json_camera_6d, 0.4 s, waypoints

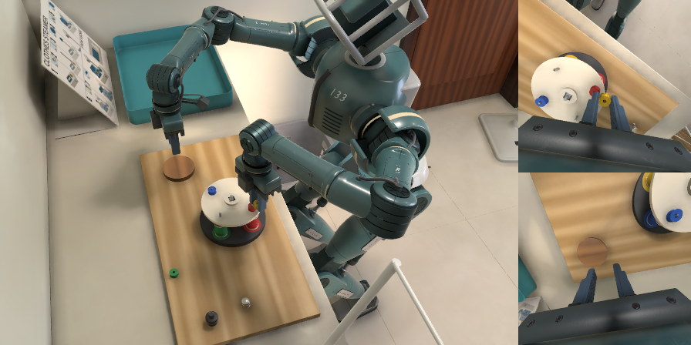R -219 -72 1277, -1 68 73, 32 70 -64, 31. L -3 70 1166, 0 68 73, 62 58 -53, 20. Base. Camera 1045, 0 -68 -74
{"right": {"position": [-0.219, -0.072, 1.277], "rotation": [0.947, -0.232, 0.224, 0.322, 0.696, -0.641], "gripper": 0.031}, "left": {"position": [-0.003, 0.070, 1.166], "rotation": [0.787, -0.451, 0.422, 0.618, 0.577, -0.535], "gripper": 0.020}, "base": [0.000, 0.000, 0.000]}

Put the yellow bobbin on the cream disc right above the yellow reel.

{"right": {"position": [-0.219, -0.072, 1.277], "rotation": [0.947, -0.232, 0.224, 0.322, 0.696, -0.642], "gripper": 0.031}, "left": {"position": [-0.034, 0.016, 1.217], "rotation": [0.787, -0.452, 0.420, 0.617, 0.581, -0.530], "gripper": 0.014}, "base": [0.000, 0.000, 0.000]}
